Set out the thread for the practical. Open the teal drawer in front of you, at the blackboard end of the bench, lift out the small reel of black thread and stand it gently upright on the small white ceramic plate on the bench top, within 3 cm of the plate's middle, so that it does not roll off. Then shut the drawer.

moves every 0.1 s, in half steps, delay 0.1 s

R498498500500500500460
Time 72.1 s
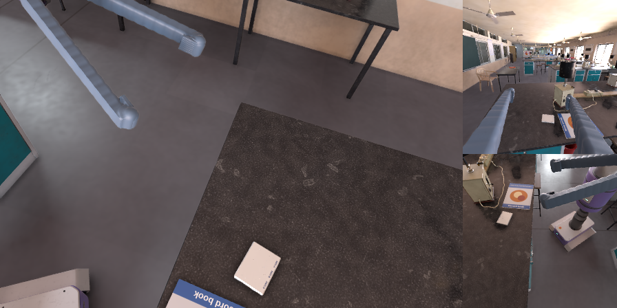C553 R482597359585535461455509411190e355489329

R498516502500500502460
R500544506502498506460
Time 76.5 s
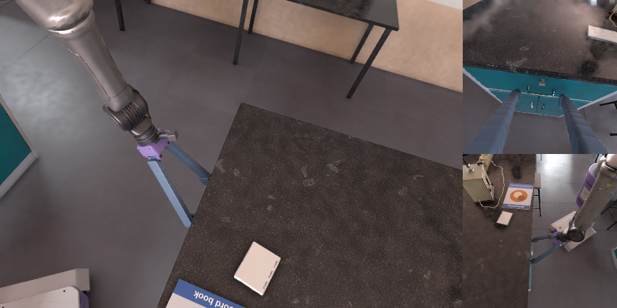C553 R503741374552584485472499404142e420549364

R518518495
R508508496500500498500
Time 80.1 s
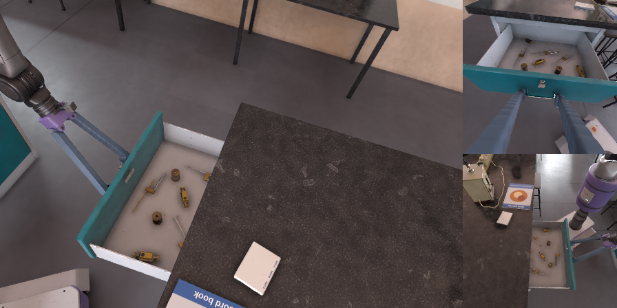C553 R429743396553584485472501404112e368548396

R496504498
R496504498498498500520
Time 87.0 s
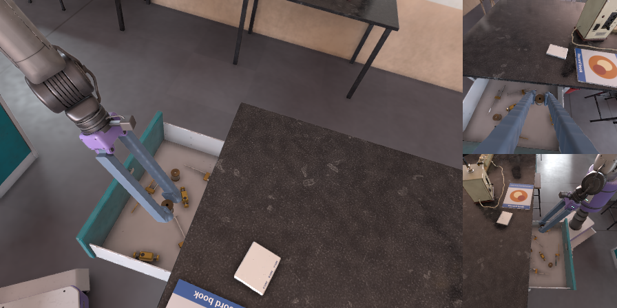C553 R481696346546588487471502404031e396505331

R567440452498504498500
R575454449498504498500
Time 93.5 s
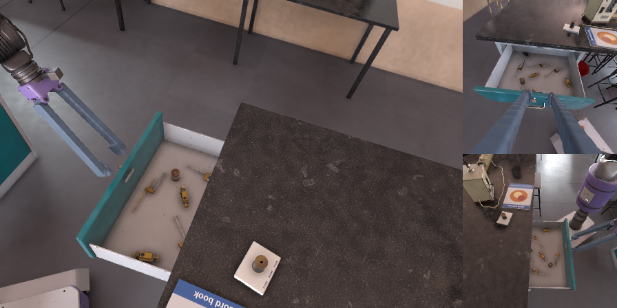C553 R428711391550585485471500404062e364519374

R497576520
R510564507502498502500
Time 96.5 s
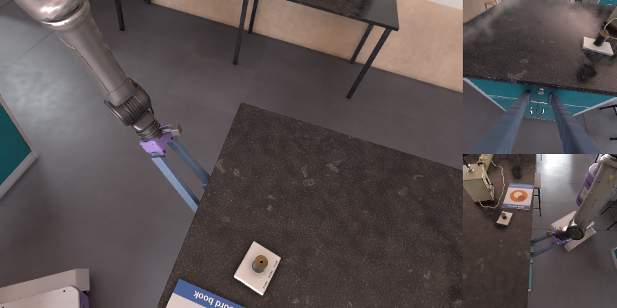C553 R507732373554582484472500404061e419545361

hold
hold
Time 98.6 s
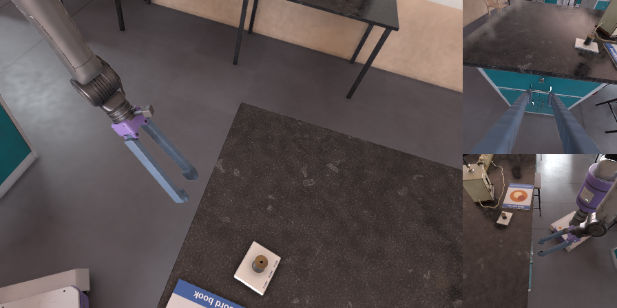C553 R489722378555582484472500404062e405534365

done
